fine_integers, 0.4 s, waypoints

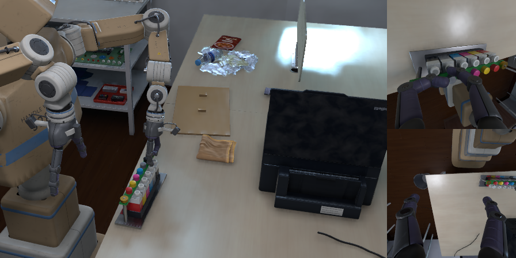R 280 -250 385, 0 0 -100, 0 100 0, 126, tips 0 -74 146, 0 74 147. L 335 165 116, 0 -34 -94, 1 -94 34, 0, tips 0 -1 143, 0 -12 109. Base. Camera 777 -1050 1094, -20 81 -55, 97 25 2
27989,-24971,38476,7,-31386,-35,12610,0,-7442,14610,0,7368,14672,33527,16539,11618,27896,83,26,0,0,-134,14320,0,-1158,10860,0,0,0

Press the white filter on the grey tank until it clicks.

28022,-24872,38539,11,-31387,-17,12610,0,-7436,14613,0,7360,14675,33544,17884,12798,27937,109,17,0,0,81,14713,0,-1173,10870,9,1,0
